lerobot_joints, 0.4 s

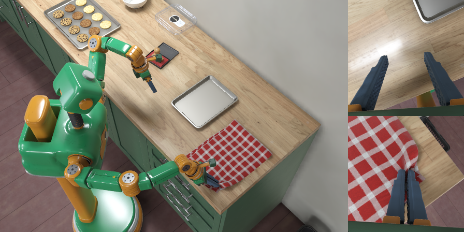R joints 101 16 -101 49 -94 60 30, 598 -116 930, 57 7 -82, 11 -99 0, 3. L joints 7 123 25 114 -59 94 57, 299 291 1034, 23 11 -97, 42 -91 -1, 60. Torso joints 712. Camera 519 -808 2439, -6 55 -83, 100 8 -2
{"right_j1.pos": 101.2, "right_j2.pos": 16.1, "right_j3.pos": -100.9, "right_j4.pos": 49.2, "right_j5.pos": -93.7, "right_j6.pos": 59.6, "right_j7.pos": 30.5, "right_grip.pos": 4, "left_j1.pos": 6.8, "left_j2.pos": 123.1, "left_j3.pos": 25.3, "left_j4.pos": 113.6, "left_j5.pos": -58.7, "left_j6.pos": 94.4, "left_j7.pos": 57.0, "left_grip.pos": 75, "t1.pos": 711.7}

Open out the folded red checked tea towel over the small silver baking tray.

{"right_j1.pos": 103.2, "right_j2.pos": 15.2, "right_j3.pos": -99.8, "right_j4.pos": 47.0, "right_j5.pos": -92.3, "right_j6.pos": 62.1, "right_j7.pos": 28.5, "right_grip.pos": 6, "left_j1.pos": 7.0, "left_j2.pos": 123.0, "left_j3.pos": 25.3, "left_j4.pos": 113.7, "left_j5.pos": -58.7, "left_j6.pos": 94.5, "left_j7.pos": 57.1, "left_grip.pos": 75, "t1.pos": 711.7}
